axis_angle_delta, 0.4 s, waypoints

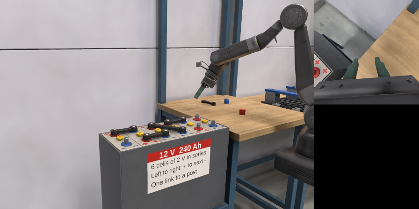R 569 253 958, 37 37 -85, 71 -71 0, 42. Base. Camera -478 1168 1236, 82 -52 -23, -53 -85 0

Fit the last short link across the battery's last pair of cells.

position: 7.6 -13.0 0.0; rotation: 0.00 -0.05 -1.00 22.9
base: 0.0 0.0 0.0
